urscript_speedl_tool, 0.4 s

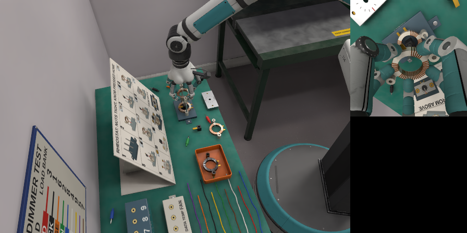R -21 773 732, 3 100 0, -98 3 -21, 49, tips 0 -29 146, 30 -10 146, 20 28 146, -20 27 146, -28 -10 146. Camera 884, -6 78 62, 100 7 0

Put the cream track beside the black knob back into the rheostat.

speedl(in_tool([0.000, 0.001, 0.021, 0.03, -0.01, 0.00]), a=5)
rq_move(200)
set_thumb([0.000, 0.000, 0.000])
set_index([0.000, 0.000, 0.000])
set_middle([0.000, 0.000, 0.000])
set_ring([0.000, 0.000, 0.000])
set_little([0.000, 0.000, 0.000])
